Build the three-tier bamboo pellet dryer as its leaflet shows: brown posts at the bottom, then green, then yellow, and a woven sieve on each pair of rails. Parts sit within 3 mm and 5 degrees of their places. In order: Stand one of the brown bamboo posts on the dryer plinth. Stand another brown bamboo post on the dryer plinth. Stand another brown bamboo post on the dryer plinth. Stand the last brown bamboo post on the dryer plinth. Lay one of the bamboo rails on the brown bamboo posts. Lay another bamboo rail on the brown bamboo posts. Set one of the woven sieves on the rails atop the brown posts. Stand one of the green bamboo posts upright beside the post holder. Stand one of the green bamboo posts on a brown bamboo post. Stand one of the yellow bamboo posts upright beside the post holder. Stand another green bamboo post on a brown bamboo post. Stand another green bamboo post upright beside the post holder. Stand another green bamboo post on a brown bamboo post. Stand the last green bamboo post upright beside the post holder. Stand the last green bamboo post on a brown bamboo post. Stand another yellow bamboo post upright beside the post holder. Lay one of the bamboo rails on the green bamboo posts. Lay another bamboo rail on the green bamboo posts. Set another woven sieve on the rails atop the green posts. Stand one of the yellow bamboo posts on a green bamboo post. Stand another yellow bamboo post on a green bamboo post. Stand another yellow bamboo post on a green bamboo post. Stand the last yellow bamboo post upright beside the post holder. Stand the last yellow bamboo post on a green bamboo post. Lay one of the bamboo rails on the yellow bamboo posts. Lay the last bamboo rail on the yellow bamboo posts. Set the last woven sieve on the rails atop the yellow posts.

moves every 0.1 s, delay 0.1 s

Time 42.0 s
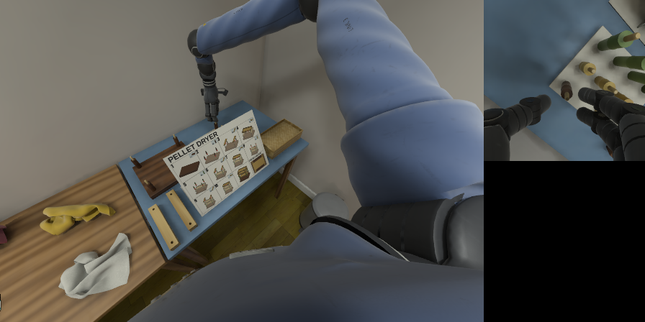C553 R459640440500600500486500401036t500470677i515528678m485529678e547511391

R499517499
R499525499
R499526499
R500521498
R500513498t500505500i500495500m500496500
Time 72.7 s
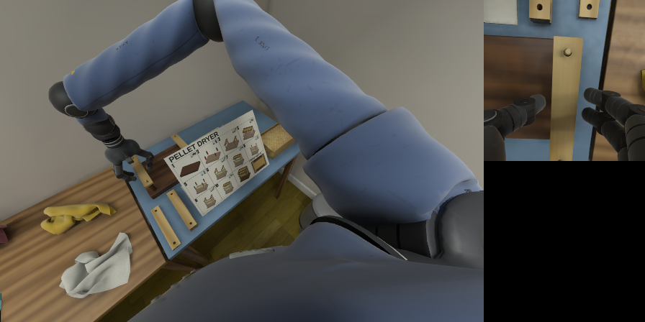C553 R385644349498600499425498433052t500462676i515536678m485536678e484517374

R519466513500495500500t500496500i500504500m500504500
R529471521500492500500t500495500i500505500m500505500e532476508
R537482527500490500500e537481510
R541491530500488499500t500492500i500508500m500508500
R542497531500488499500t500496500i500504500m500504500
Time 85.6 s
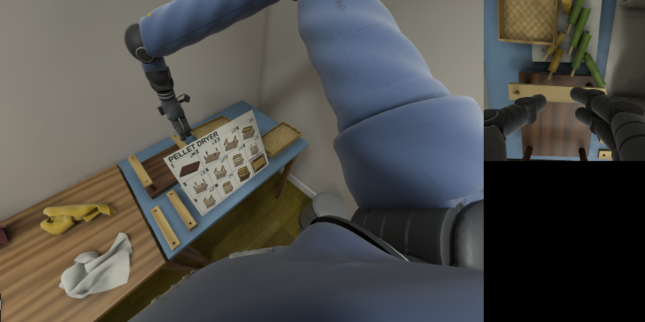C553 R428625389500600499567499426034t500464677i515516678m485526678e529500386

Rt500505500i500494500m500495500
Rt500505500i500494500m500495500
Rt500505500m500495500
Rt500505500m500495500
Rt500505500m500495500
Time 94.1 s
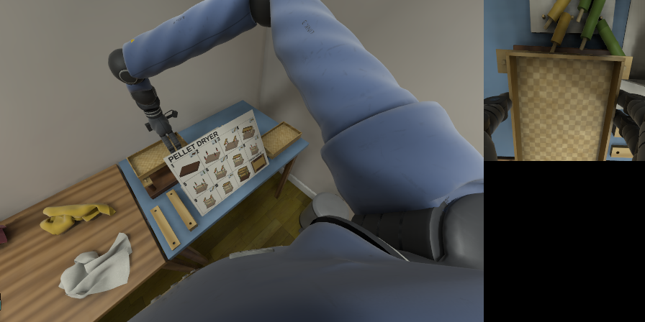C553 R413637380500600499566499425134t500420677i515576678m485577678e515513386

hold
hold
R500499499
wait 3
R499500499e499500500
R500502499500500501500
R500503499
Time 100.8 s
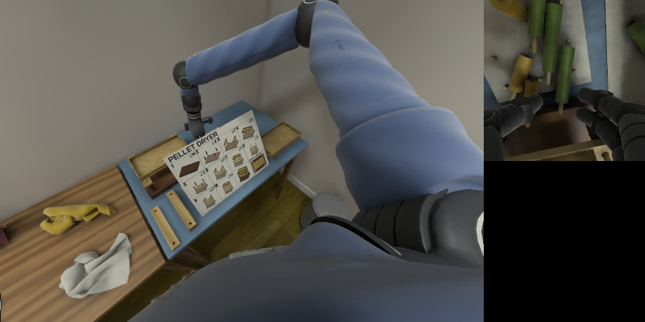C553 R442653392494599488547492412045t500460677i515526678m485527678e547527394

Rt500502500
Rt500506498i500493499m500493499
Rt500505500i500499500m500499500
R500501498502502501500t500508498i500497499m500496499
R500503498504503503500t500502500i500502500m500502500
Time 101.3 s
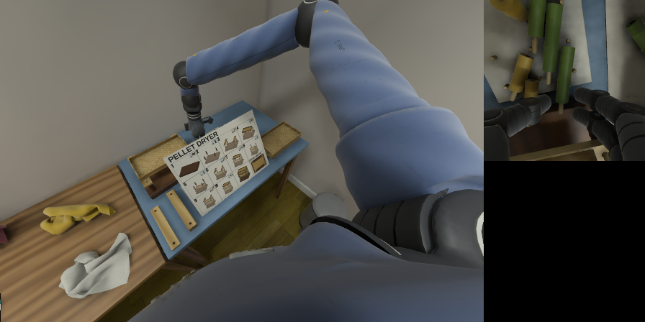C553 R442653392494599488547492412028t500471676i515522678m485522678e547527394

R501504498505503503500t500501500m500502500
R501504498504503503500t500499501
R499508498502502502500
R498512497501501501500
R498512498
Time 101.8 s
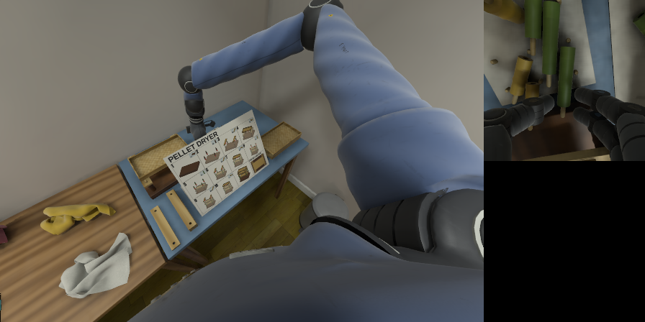C553 R442656392489599494543500410027t500474677i515523678m485524678e551530395

R498509498t500505500i500496500m500496500
R499505498
Rt500505500m500496500
R499499499t500505500i500496500m500496500
Rt500500499i500501500m500496500
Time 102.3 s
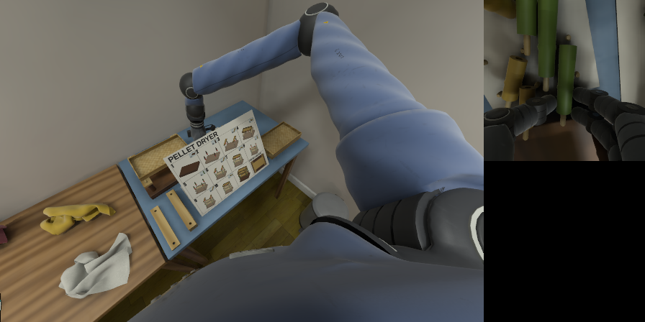C553 R442661391488599495542500409020t500478677i515520678m485520678e551533395

Rt500501499i500500501m500499500
Rt500509497i500494498m500494498
Rt500518493i500488495m500489495
Rt500522491i500484494m500484494
R500497499m500484494
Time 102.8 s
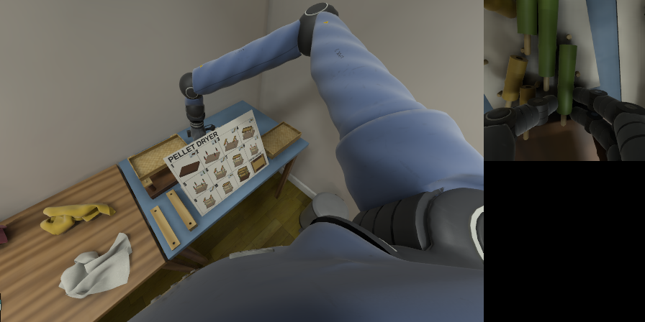C553 R442661391488599495542500409016t500481676i515519678m485519678e551533395

R501490499t500517493i500487496m500486495
R501482501t500512496i500490497m500491497
R502474504499500502500e511486498
R502471509498500504500t500512495
R500475517496500508500t500513494i500489496m500490496
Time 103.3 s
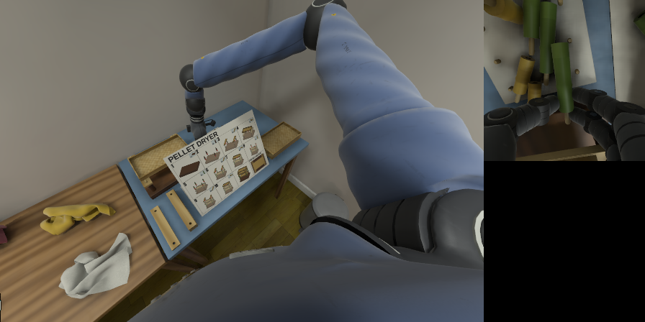C553 R442655392487599494542500409013t500482676i515519678m485517677e553529394

R498481524493499512500t500512495m500491496
R498484529492499514500t500513495m500490496
R497483531492499516500t500515493i500487495m500488495
R496483531492499517500t500517492i500485494m500487495
R497484530492500517500t500518492m500486495e527520496
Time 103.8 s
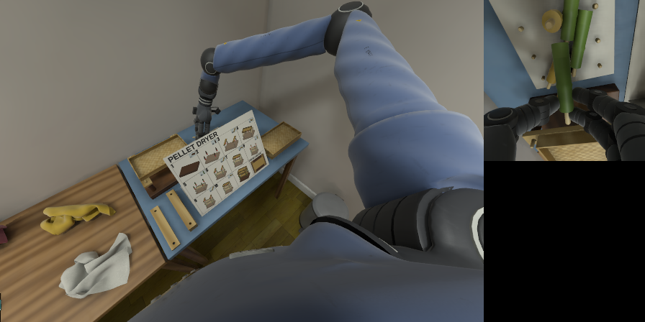C553 R441644405467593483544499410013t500482676i515519678m485517677e571532393

R497486529492500517500i500484494
R497489528492499517500t500518492
R497491526492499517500
R498494524492500517500
R498496522492500517500
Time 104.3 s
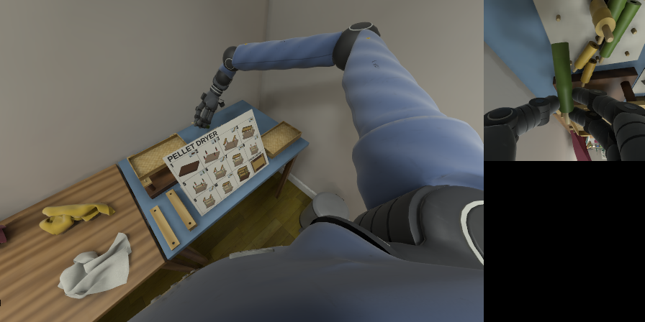C553 R438635422440573467546498411013t500483676i515519677m485517677e582542392

R498499521492500517500
R498501519492500517500
R498504517492500517500
R498506515493500517500
R498508513493501517500
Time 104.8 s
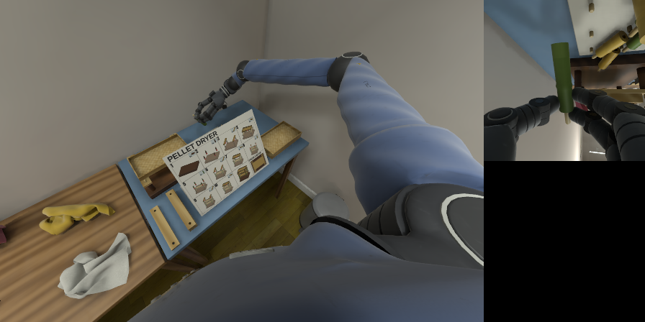C553 R437635433422546457548499412013t500483676i515519677m485517677e585560391

R498509512492501517500
R498510512492500517500
R498510511493500516500
R498510508493501514500
R498514505495501510500
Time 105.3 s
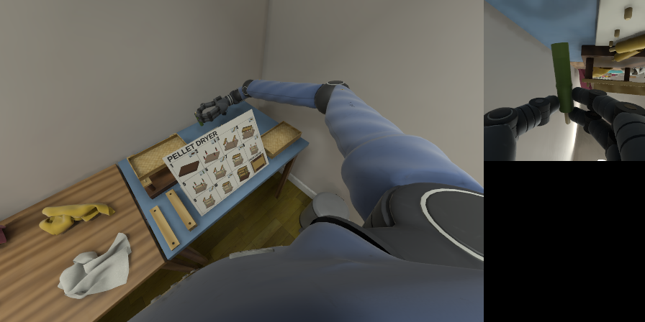C553 R437640441413516453548501412012t500483676i515519677m485517677e581581388

R498518503497500507500
R498518500t500515494i500486495m500488495
R499515499t500513495i500488496m500489496
R499507499t500512495i500489496m500490496
R499501498500501500500
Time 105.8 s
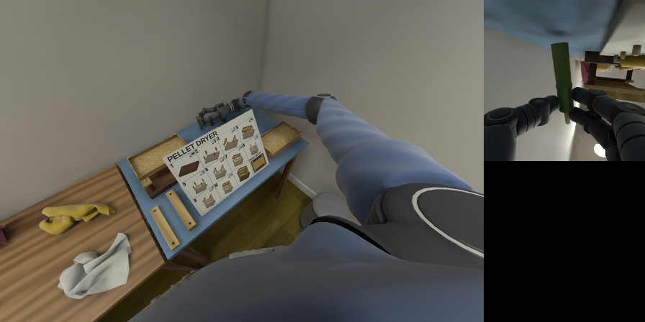C553 R436648443412506452548502412013t500482676i515519677m485517677e575593386

hold
R499499498
hold
hold
hold
hold
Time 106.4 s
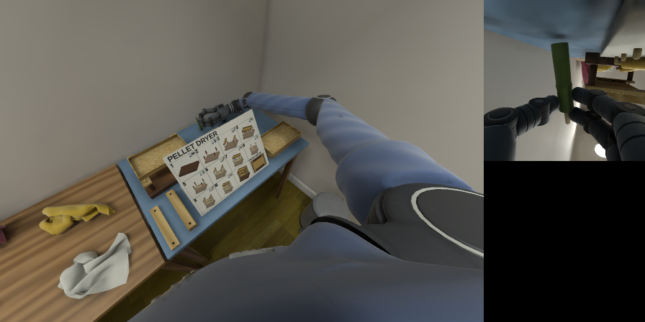C553 R436649442412506453547502412013t500482676i515519677m485517677e575593386

hold
R499498498499500500500
R499498498498500499500
hold
R499498499499500499500
R500499499498500499500
hold
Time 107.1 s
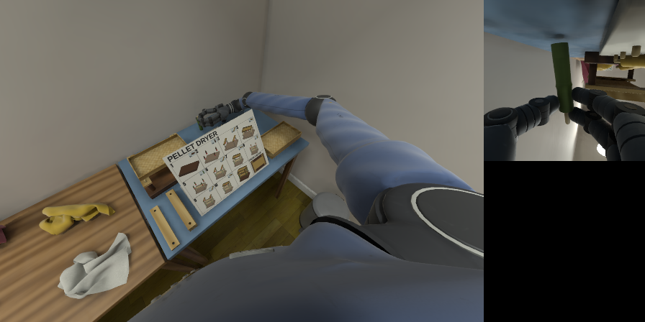C553 R436648442412506453547498412013t500482676i515519677m485517677e575594386

R499499499499500499500
R499498499499500499500
R499498498498500499500
R500498498498500499500
R500498499499500499500
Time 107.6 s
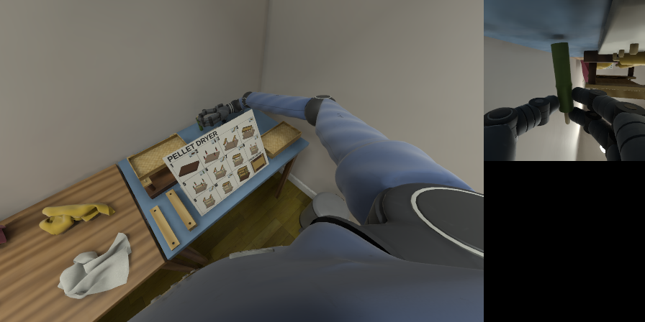C553 R436649442412506453547495412013t500482676i515519677m485517677e574594386

R500498499499500499500
R499499498498500499500
R499499498
R500498499499500499500
R500498499498501499500
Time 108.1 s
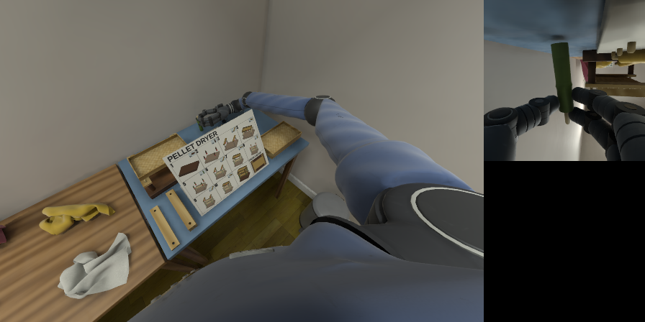C553 R436649442412506453547492412013t500482676i515519677m485517677e574594386

R499499499498501499500
R499499498499500499500
R499498499499500499500
R500498499498500499500
R500499499498500499500
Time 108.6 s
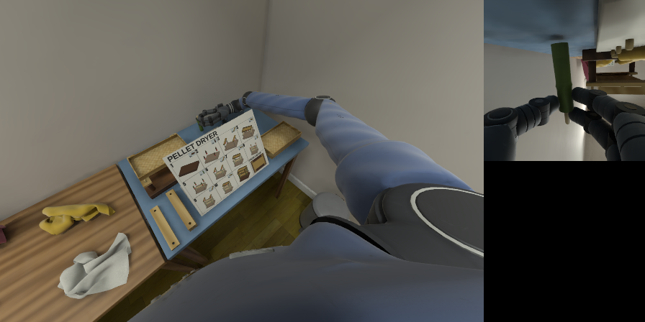C553 R436649442412506453546488412013t500482676i515519677m485517677e574594386

R499499498499500499500
R499499498499500499500
R500500499499500499500
R500502499
R500503499
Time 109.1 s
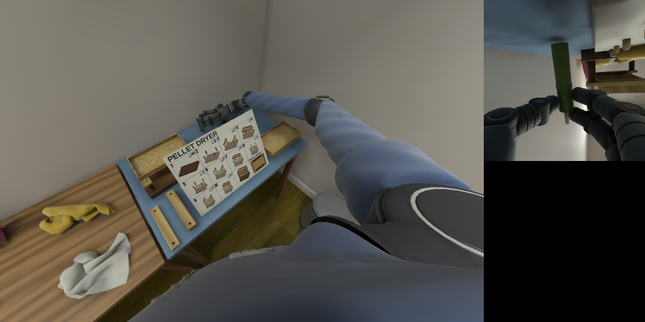C553 R436649442412506453546485412013t500482676i515519677m485517677e574594386

R500504499
R499504499
R499498498t500514494i500487495m500488495
hold
hold
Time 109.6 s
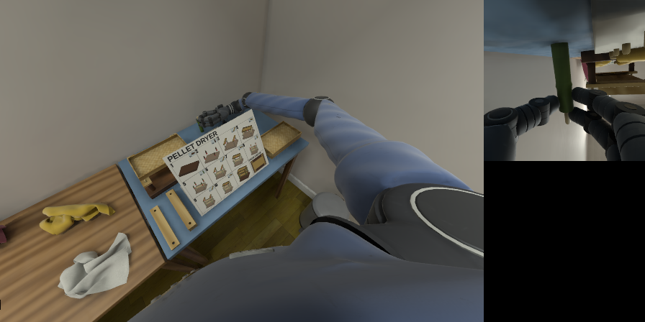C553 R436650442412506453546485412013t500482676i515519677m485517677e573595386

Rm500489496
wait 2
Rt500512495i500489496m500490496
hold
Rt500509496i500492497m500492497
Rt500507498i500493498m500494498
Rt500504499i500496499m500496499
Rt500501500i500499500m500499500
Rt500500499i500501500m500501500
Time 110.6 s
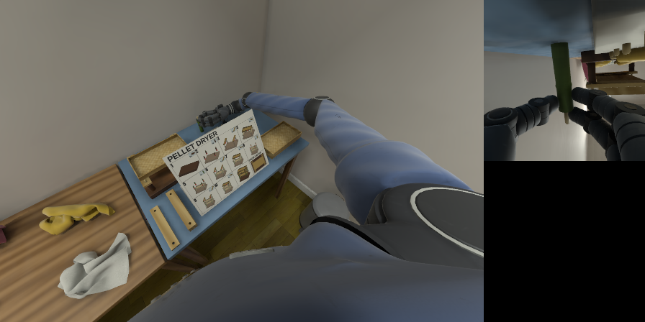C553 R436650442412506453546485412014t500481676i515519678m485517677e574595386

Rt500498500i500503500m500503500
Rt500497500i500504500m500504500
Rt500497500
Rm500503500
Ri500500499
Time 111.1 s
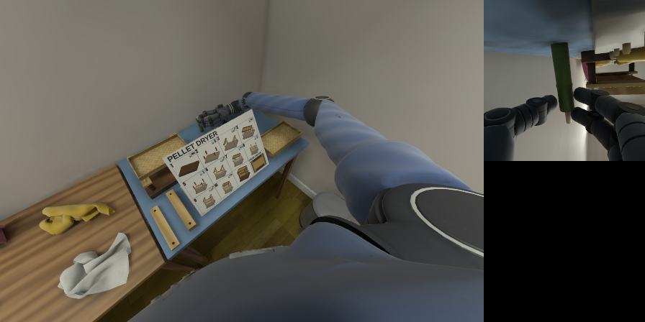C553 R436650442412506453546485412021t500478676i515522678m485521677e574595386

hold
hold
R500498499t500493500i500506501m500506500
R500497499t500491500i500508501m500507500
R500496499500500499500t500493500i500507501
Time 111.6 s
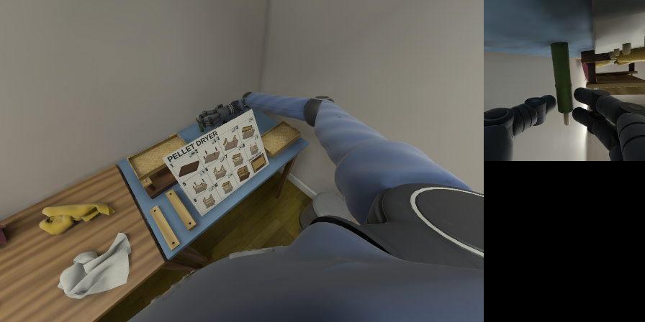C553 R436650442412506453546485412025t500476676i515523677m485523677e574595385

R499495498501500497500t500494500i500506500m500506500
R499495498504500495500i500504500
R499495498507500491500
R499496499508500487500
R498495499510499485500
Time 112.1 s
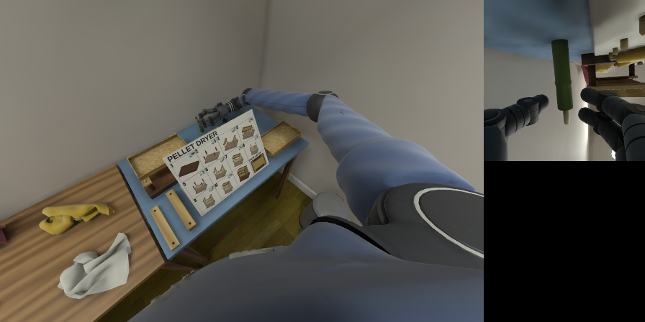C553 R436649442413516454544486411043t500467676i515532678m485532678e576588387

R499496498511499483500
R499496498511499483500
R499497499511499483500
R498496499511498483500
R498496498511498482500
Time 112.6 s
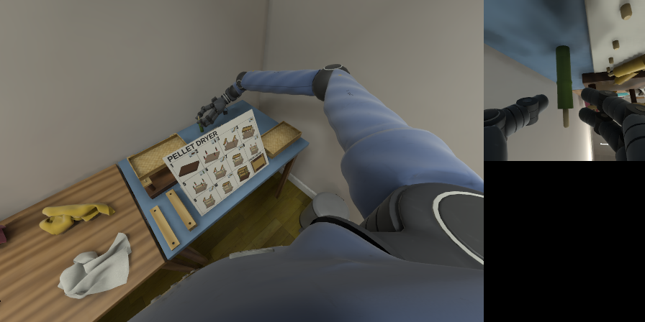C553 R436649442422548459542491410043t500466676i515532678m485532678e575567392

R498497498511498482500
R498496498511498482500
R498496498511498483500
R497497497510498483500
R498497498510498482500
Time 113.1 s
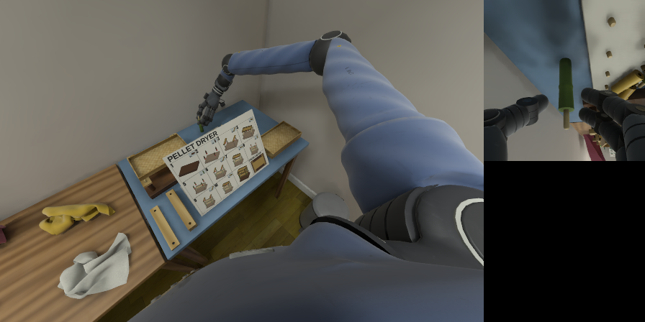C553 R435648442442576470542496410043t500466676i515532678m485532678e565546395

R497497498510498482500t500501500i500499500
R496497497510498482500t500504500i500497500m500498500
R496497497510497482500t500501500i500499500m500500501
R496497498510497482500t500499500
R496498498510498483500
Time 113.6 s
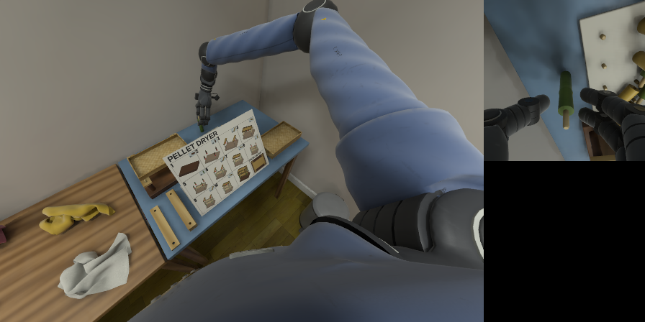C553 R436648442470594484545499411040t500469676i515531678m485531678e547529394

R496498497509498483500t500499500
R497499497508498485500
R497499497506498488500e459490491
R498499497504499492500
hold
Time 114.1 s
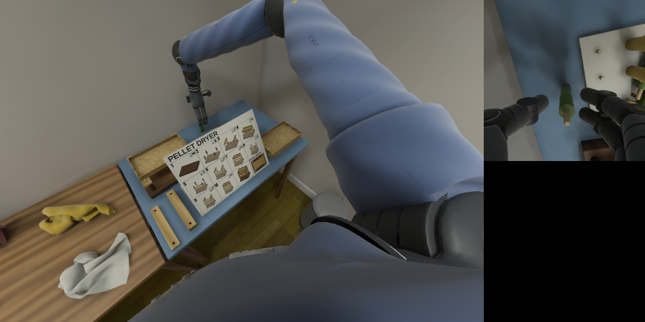C553 R436648443497600498548500412042t500467676i515531678m485532678e525519390

hold
hold
hold
R497501498m500499499
R495504498t500504499i500497499m500495499
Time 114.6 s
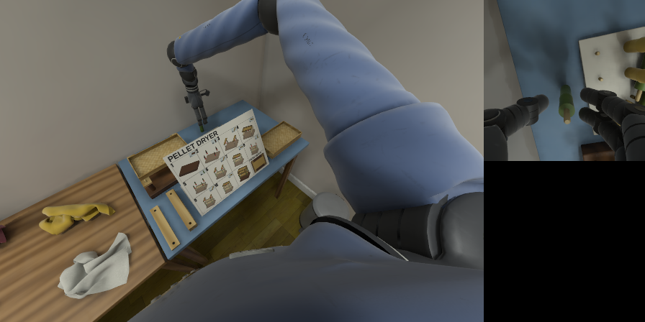C553 R435648442500600500548500412042t500467676i515531678m485532678e522518389

R496506498t500503500i500497500m500497500
R499506499t500503500m500497500
R500504499t500509498i500493499m500493499
Rt500504500i500496500m500495500
Rt500503500i500496500m500496500
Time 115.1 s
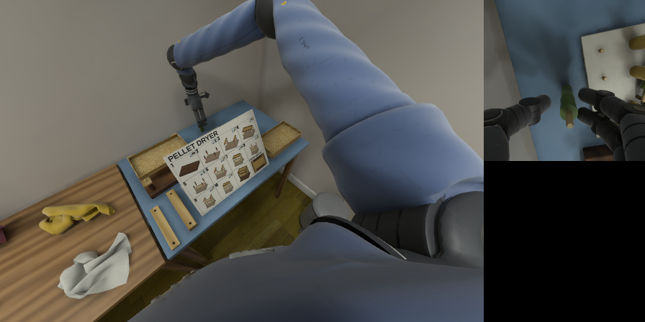C553 R434651442500600500548500412034t500471676i515528678m485528678e521520389

Rt500502502i500497501m500497501
Ri500497501m500496500
Rt500504500i500496500m500495500
Rt500505500i500495500m500495500
Rt500506500i500495500m500495500
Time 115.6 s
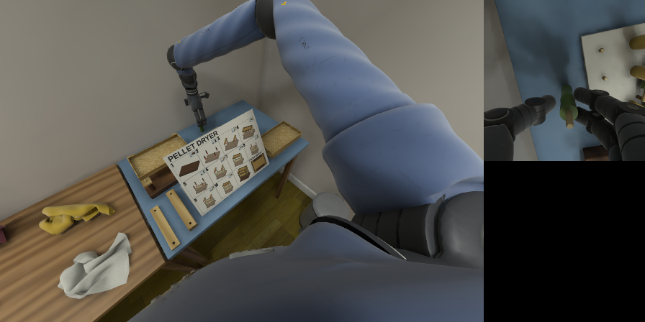C553 R434651442500600500548500412021t500477677i515522678m485520678e521520389

Ri500495500m500495500
Rt500505500i500495500m500495500
Rt500501500i500495500m500499500
R501498499t500508497i500495498m500495498
Rt500516493i500490495m500489495
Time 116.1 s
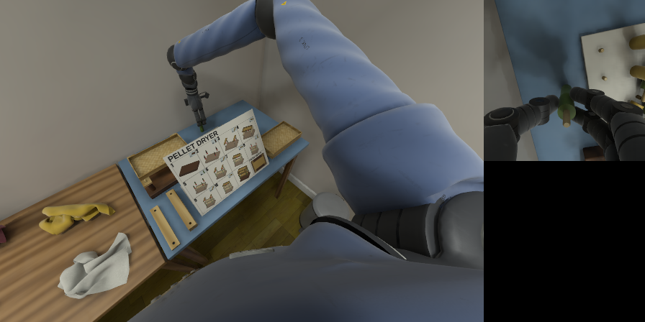C553 R434651442500600500548500412012t500482677i515516679m485516679e521520389

Rt500519491i500488494m500486494
R499499498t500514494i500491496m500489496
Rt500514494i500489496m500488496
R499494498
R500485499t500515494i500488496m500488495
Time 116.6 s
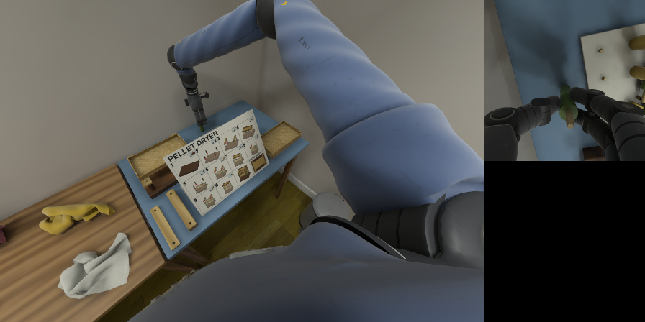C553 R434651442500600500548500412009t500484676i515516677m485515678e521520389

R498473498m500487495
R496463495
R489458488t500516493i500487495
R481457479t500517492i500486494m500486494
R473462471t500519491i500485493m500484493
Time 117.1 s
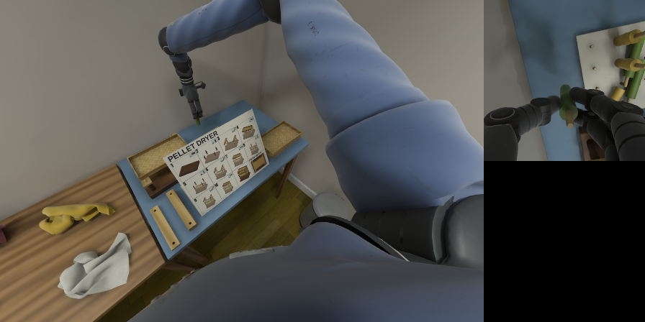C553 R431634439499600500548501412008t500485676i515516678m485515678e522511387

R468469466499501499500i500484493e476483489
R464478462
R462484460i500485494
R462490460
R462493459
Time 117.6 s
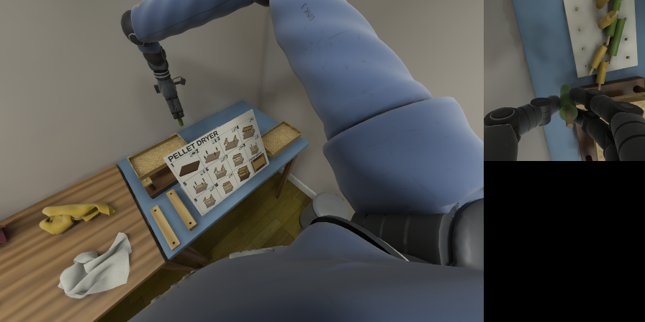C553 R413622420500600500548500412008t500485676i515515677m485515677e513502382

R461494458499501500500
R461495459
R461495459e465503487
R461495458e465501485
R462495458499501500500
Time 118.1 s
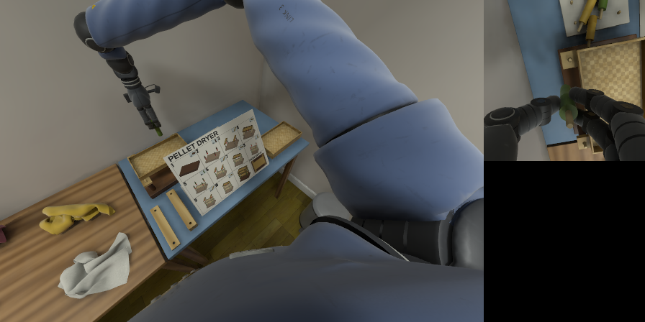C553 R392619397500600499547499412008t500485676i515515677m485515677e497502376

R462496459
R461496459
R462497459
R465497462
R472499469500501500500i500483493m500488495
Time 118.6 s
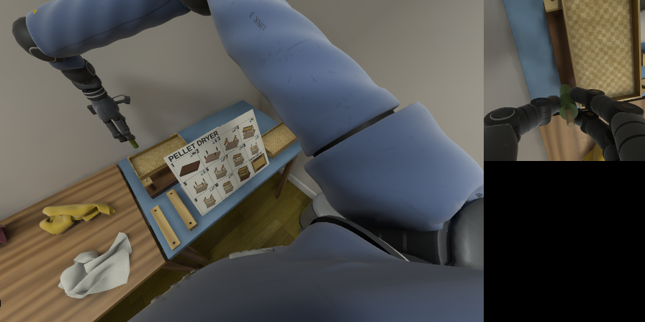C553 R372618376501600498546498411007t500485676i515516678m485512676e479504367

R480501478
R489505488
R496505495
Rt500514494i500486495m500493498
Rt500513495i500487495m500494498
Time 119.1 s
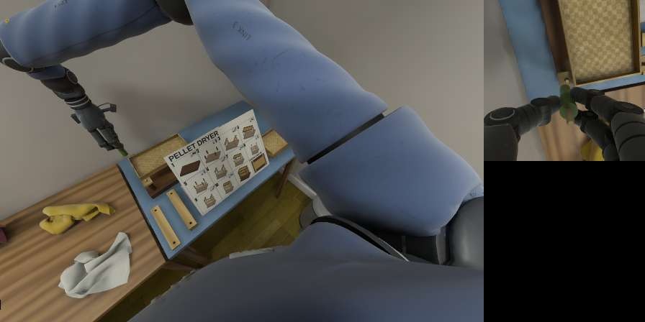C553 R365620368501600498545498411007t500485676i515516678m485512676e470506361

hold
hold
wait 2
R501499499
hold
hold
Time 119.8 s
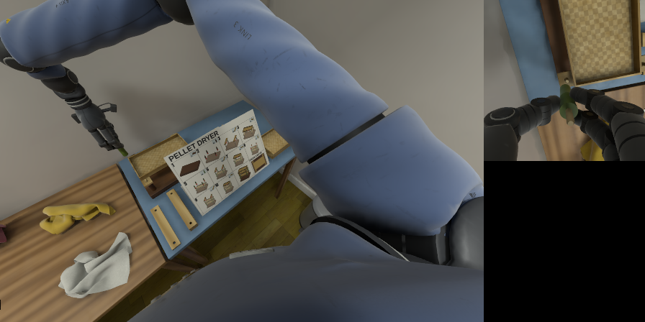C553 R365620368501600498545498411007t500485676i515517678m485512677e470506362

hold
R502499500
R503501500500500499500
R504502500500500498500
R503502500
R503502500500500499500
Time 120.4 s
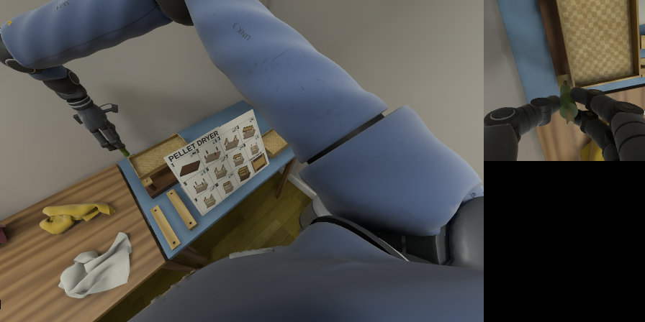C553 R366621368502600498545497411007t500485676i515517678m485512677e470507362

R504503500500500499500e496501498
R504503500500500499500
R502503500
R501503499i500486494m500495498
R501503499
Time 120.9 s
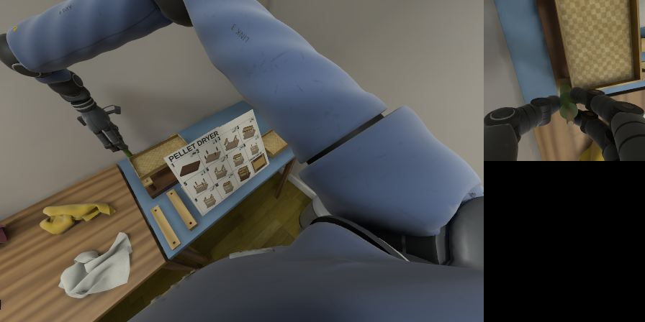C553 R367623369504600498545496411007t500485676i515516678m485512677e470507361

R501504499
R500504499
R500504499
R501504499
R501504499
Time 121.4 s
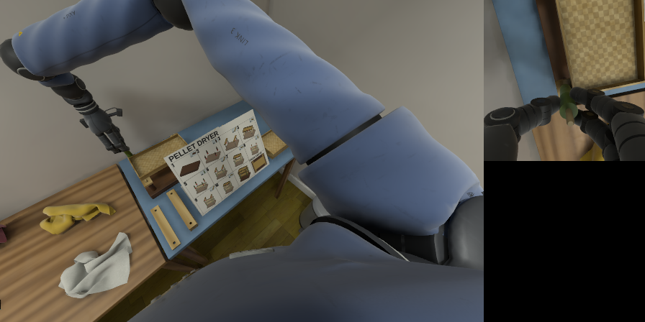C553 R367626369504600498545496411007t500485676i515517678m485512677e469509362

R500504499
R500503498
Rt500514494i500485494
Rt500516493i500483493m500493498
Rt500518491i500482492m500491497
Rt500519491i500481492m500490497
Rt500510496i500490496m500495498
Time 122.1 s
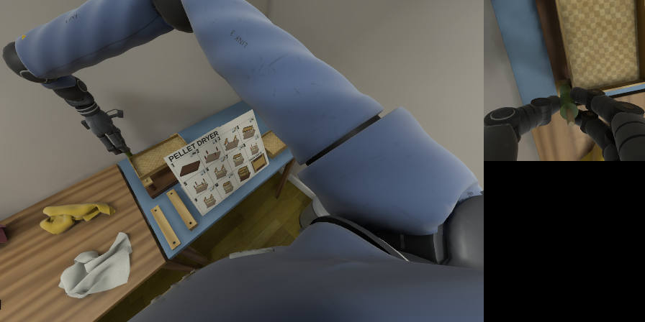C553 R367627369504600498545496411007t500485676i515517678m485512677e469510362

R501501499t500499500i500500501m500500501
Rt500498500i500501500m500502500
Rt500497500i500503500m500503500
R500500499t500497500i500503499m500504500
Rt500492500i500507499m500510500
Rt500488500i500512500m500516501
